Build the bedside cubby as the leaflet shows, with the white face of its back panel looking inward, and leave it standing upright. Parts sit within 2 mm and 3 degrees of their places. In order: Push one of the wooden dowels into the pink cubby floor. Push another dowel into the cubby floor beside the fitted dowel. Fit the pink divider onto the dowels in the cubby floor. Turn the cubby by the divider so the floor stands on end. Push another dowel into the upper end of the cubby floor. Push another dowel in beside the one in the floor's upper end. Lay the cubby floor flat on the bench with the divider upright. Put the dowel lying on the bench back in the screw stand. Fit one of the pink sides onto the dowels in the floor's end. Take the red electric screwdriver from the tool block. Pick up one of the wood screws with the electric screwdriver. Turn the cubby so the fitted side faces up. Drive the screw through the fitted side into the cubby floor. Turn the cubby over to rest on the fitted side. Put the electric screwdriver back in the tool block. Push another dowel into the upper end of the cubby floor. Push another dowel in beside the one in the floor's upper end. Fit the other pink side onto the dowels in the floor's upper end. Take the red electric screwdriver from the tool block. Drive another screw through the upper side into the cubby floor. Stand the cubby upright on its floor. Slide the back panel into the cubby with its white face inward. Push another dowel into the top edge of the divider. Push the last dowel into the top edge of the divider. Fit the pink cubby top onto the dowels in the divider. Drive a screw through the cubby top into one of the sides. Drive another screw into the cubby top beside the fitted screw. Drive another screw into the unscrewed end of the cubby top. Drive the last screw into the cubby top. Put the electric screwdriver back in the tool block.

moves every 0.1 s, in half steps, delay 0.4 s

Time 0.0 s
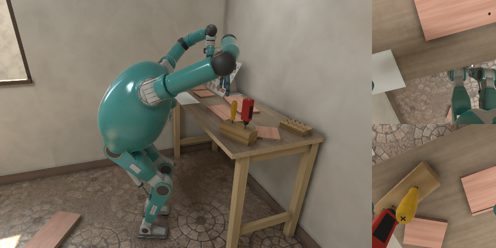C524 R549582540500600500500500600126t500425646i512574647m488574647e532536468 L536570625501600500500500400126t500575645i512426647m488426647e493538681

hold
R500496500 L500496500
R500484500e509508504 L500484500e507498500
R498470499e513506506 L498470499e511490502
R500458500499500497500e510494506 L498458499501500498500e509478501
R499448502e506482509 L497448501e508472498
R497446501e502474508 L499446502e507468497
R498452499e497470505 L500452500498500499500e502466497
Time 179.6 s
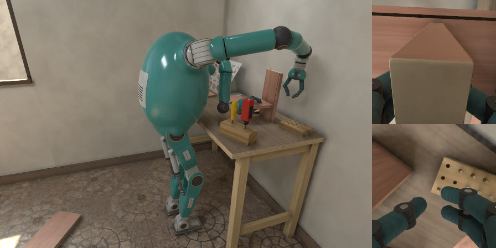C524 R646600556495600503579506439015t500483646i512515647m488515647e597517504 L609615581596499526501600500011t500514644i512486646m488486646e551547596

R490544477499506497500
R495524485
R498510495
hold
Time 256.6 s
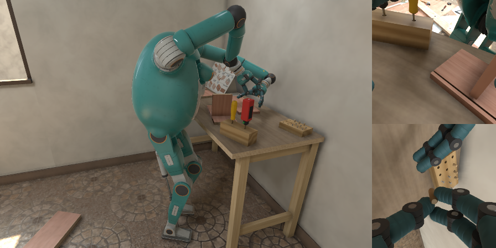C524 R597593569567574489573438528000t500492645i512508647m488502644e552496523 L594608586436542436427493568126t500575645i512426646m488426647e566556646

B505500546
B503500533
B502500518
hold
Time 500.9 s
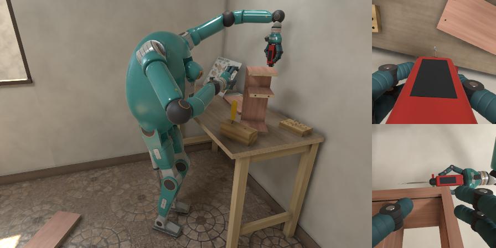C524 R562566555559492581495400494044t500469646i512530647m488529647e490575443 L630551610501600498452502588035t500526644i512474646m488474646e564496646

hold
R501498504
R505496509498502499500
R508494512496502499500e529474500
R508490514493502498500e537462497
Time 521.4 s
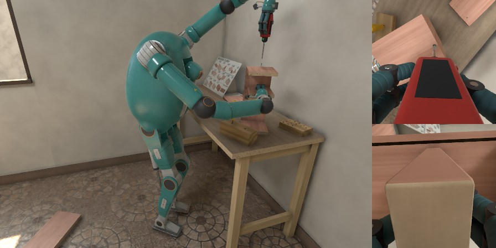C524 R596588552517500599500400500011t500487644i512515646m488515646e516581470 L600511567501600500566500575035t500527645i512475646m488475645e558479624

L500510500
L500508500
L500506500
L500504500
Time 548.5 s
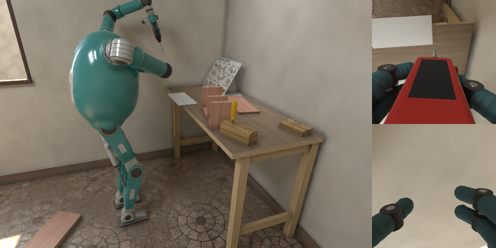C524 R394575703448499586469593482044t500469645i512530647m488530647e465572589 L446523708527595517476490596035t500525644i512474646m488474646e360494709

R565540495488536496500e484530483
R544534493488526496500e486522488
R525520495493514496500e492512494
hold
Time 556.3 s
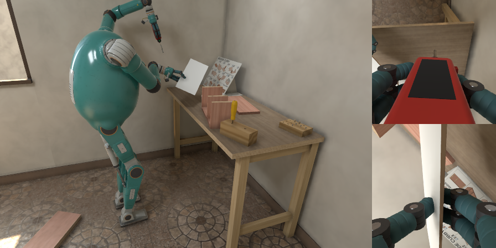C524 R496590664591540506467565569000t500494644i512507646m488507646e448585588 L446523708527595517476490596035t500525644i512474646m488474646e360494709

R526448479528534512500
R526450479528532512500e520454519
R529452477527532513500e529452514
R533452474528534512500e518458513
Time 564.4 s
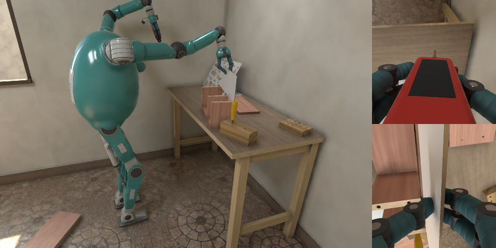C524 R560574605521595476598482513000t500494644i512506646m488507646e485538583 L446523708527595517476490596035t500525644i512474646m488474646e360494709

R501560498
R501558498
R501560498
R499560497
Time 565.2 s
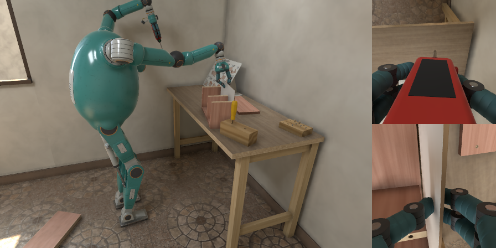C524 R560597605521595475597482513000t500494644i512506646m488507646e483551582 L446523708527595517476490596035t500525644i512474646m488474646e360494709

hold
hold
hold
R499502497
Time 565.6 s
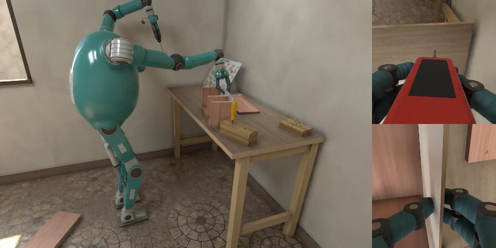C524 R560605605521595475597482513000t500494644i512506646m488507646e483553581 L446523708527595517476490596035t500525644i512474646m488474646e360494709

R499506497498500499500
R501508498
R501510498
R501508498
R499508497
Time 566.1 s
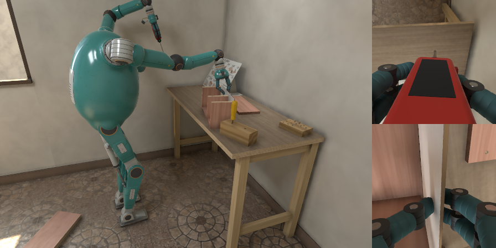C524 R560605605521594475597481513000t500494644i512506646m488507646e483554581 L446523708527595517475490596035t500525644i512474646m488474646e360494709

R499508497
R501510498
R501508498
hold
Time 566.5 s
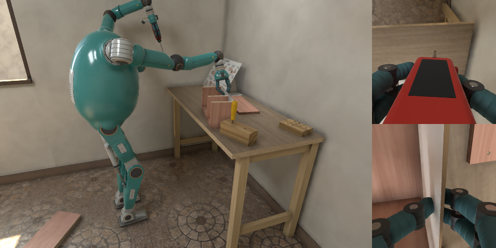C524 R560607604521594475597481513000t500494644i512506646m488507646e483554581 L446523708527595517476490596035t500525644i512474646m488474646e360494709

hold
R501500498
hold
hold
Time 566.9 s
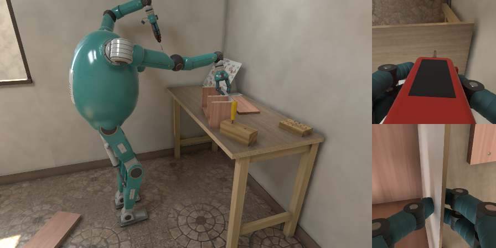C524 R560608604522594475597481513000t500494644i512506646m488507646e483554581 L445523708527595517476490596035t500525644i512474646m488474646e360494709

hold
hold
hold
R499502497t500521489i500479489m500479489
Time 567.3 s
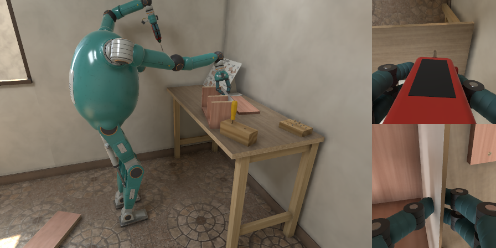C524 R560608604521594475597481513000t500494644i512506646m488506646e484554581 L446523708527595517476490596035t500525644i512474646m488474646e360494709

Rt500501500i500499500m500499500 Li500539482
Rt500499500i500501500m500501500
Rt500498500i500502500m500502500
R501502498t500497499i500503499m500503499
R500498500t500492499i500508499m500508499
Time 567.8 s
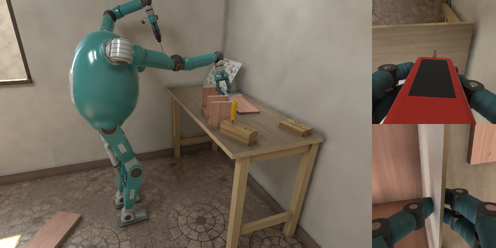C524 R560608604521594475597481513000t500493645i512507646m488507647e483554581 L445523708527595517476490596035t500525644i512474646m488474646e360494709

R499496502t500481500i500517500m500517500
hold
Rt500489501
Ri500505500
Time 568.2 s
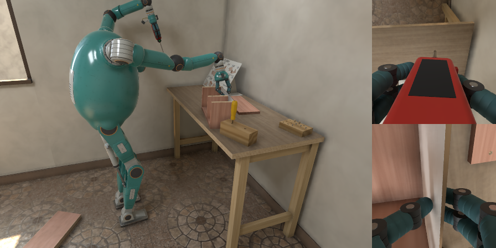C524 R560608604521594475597482513006t500488644i512511646m488511646e483554581 L446523707527595517476490596035t500525644i512474646m488474646e360494709

Rm500502500
R500478500
R500450500
R498426504500498500500
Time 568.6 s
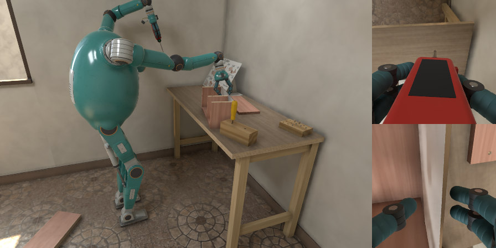C524 R560608604521594475597481513037t500472645i512526646m488526647e483554581 L446523708527595517476490596035t500525644i512474646m488474646e360494709

R497418505500496500500
R497414510500494500500
R498414513500494500500
R498424513500494500500
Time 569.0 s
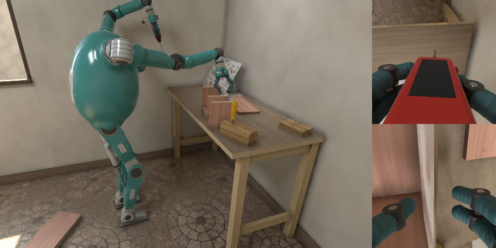C524 R560596605522594475597481514038t500472645i512527646m488527647e483551582 L446523708527595517476490596035t500525644i512474646m488474646e360494709

R498442508500494500500
R498468504
R499488502
hold
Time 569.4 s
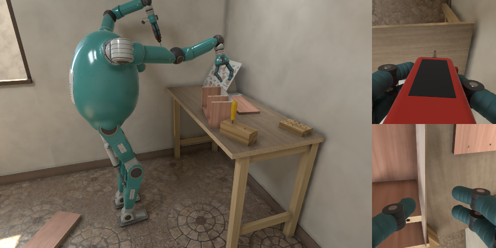C524 R559578608523594476596481519038t500472645i512527646m488527647e484542583 L446523708527595517476490596035t500525644i512474646m488474646e360494709

hold
hold
B501499500
B502496501
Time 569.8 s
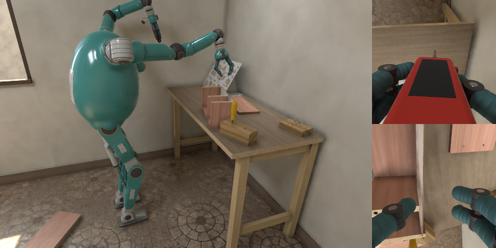C524 R559576608523594476596481519038t500472645i512527646m488527647e484539584 L446523708527595517476490596035t500525644i512474646m488474646e360494709

B504493503
B506489504
B508485505
B510482506
B512480507
B513477508
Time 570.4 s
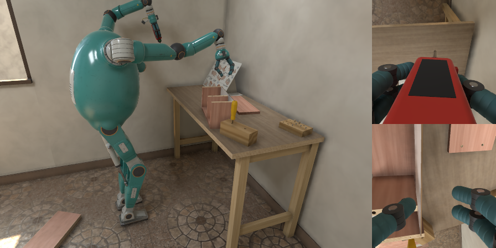C524 R561575608523594476596481520038t500472645i512527646m488527647e487539583 L447523707527595517475490596035t500525644i512474646m488474646e362494707

B515474509
B516471510
B517469510
B519467511
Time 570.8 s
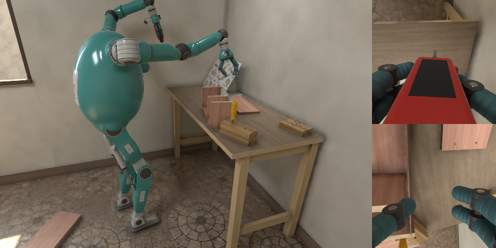C524 R570576605524594477596481522038t500472645i512527646m488527647e496539579 L453523702527595517473490596035t500526644i512474646m488474646e368494701

B520466512
B520465513
B521464513
B522462513
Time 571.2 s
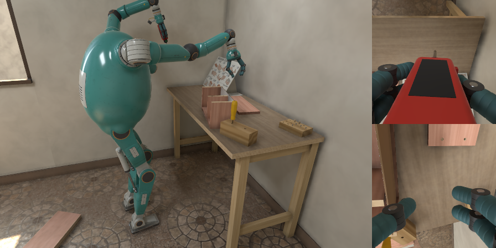C524 R580576603525594477595481525038t500472645i512527646m488527647e509539574 L461523696527595518470490595035t500525644i512474646m488474646e377494691

B522462513
B522462513
B522462513
B521462513
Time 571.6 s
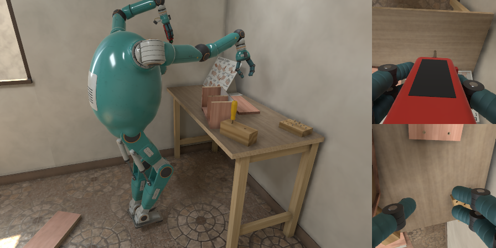C524 R594575600525594478594481528038t500472645i512527646m488527647e524539568 L471523689526595519467490594035t500525644i512474646m488474646e388494681

B521463513
B520465512
B520466511
B519467511
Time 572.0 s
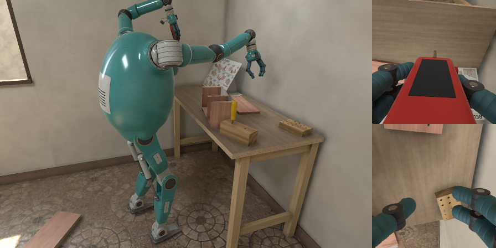C524 R610576598526594479593481532038t500472645i512527646m488527647e541539563 L484523681525595520463490592035t500525644i512474646m488474646e400494670

B517469511
B516472510
B515475509
B513477508
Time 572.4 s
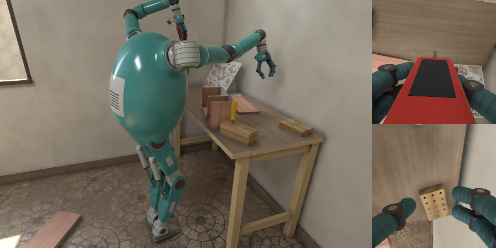C524 R624576596527594480592481536038t500472645i512527646m488527647e556539559 L495523675524595521459490591035t500525644i512474646m488474646e412494660

B511480507
B510483506
B508486505
B506489503
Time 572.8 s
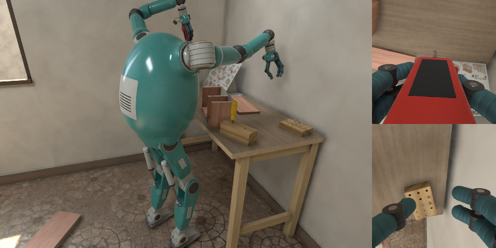C524 R635576595528594481590481538038t500472645i512527646m488527647e568539556 L504523670524595522457490590035t500525644i512474646m488474646e421494654

B504492502
hold
hold
hold
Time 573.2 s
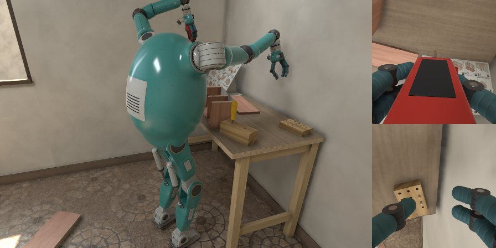C524 R642576595528594482590481540038t500472645i512527646m488527647e574539555 L509523667523595522455490589035t500525644i512474646m488474646e426494650

hold
hold
hold
R515522479501488506500t500508500i500492500m500492500
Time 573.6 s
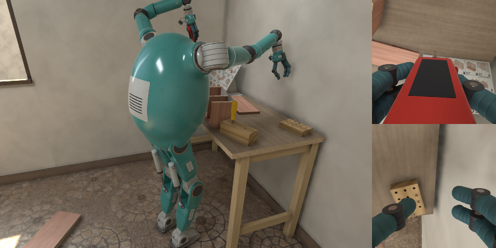C524 R643576594528594482590481540038t500472645i512527646m488527647e575539554 L510523667523595522455490589035t500525644i512474646m488474646e426494649

R528544459498476512500t500512500i500488500m500488500
R538562441499466514500t500503500i500499500m500499500
R541564430502460517500t500512496i500490497m500490497
R538570422500460518500t500503500i500497500m500496500
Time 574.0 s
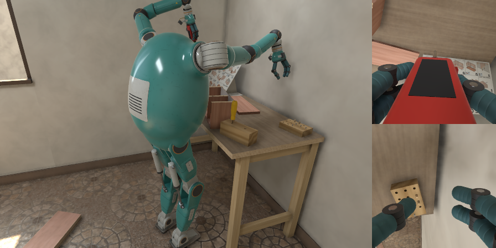C524 R644577593527595483588482543035t500473645i512526646m488526647e576541554 L510523667523595522455490589035t500525644i512474646m488474646e426494649

R534568420502458517500t500513496i500490497m500489497
R530568419503458515500t500526486i500479491m500479491
R529566417503458515500t500501500i500499500m500498500
R527564419503460515500t500489506i500506504m500507504
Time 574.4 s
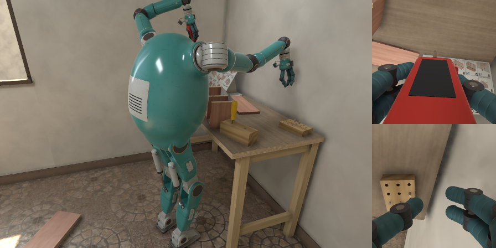C524 R652592578518598489575493566014t500485644i512516645m488516645e581554546 L510523667523595522455490589035t500525644i512474646m488474646e426494649

R523562421504462514500t500486507
R518554430504464511500
R515546440502470510500
R512536453502478507500m500501500
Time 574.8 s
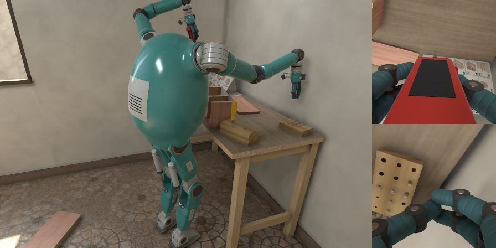C524 R657605563510599495554499584000t500495640i512508643m488507643e586564535 L510523667523595522455490589035t500525644i512474646m488474646e426494649

R509526466502484504500
R505514481502490501500
hold
hold
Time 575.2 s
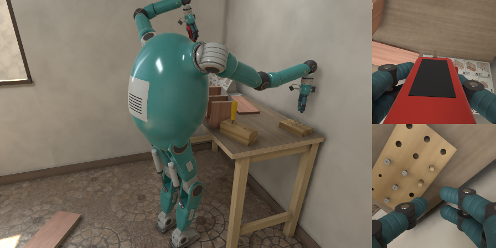C524 R661616548502600499532500595013t500484645i512514647m488514647e590568525 L510523667523595522455490589035t500525644i512474646m488474646e426494649

hold
hold
R495526503499500502500
R491552505499498502500
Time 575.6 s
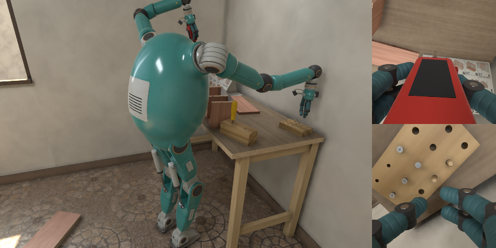C524 R662619545501600500527500596013t500484646i512514647m488515647e591568524 L510523667523595522455490589035t500525644i512474646m488474646e426494649

R492556504
R497540503
R499522502
hold
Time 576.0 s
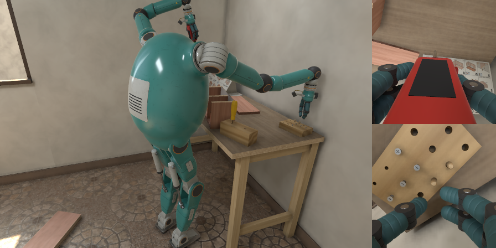C524 R661624545500600500526500597013t500484646i512514647m488515647e590570523 L510523667523595522455490589035t500525644i512474646m488474646e426494649

hold
hold
hold
R500502500
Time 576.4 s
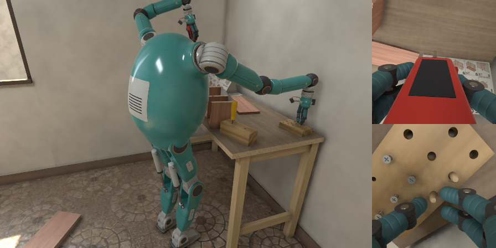C524 R661630546500600500526500597013t500484646i512514647m488515647e590571523 L510523667523595522455490589035t500525644i512474646m488474646e426494649

hold
R500502500
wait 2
Rt500505500i500495500m500495500
R500500500
Rt500505500i500494500m500494500
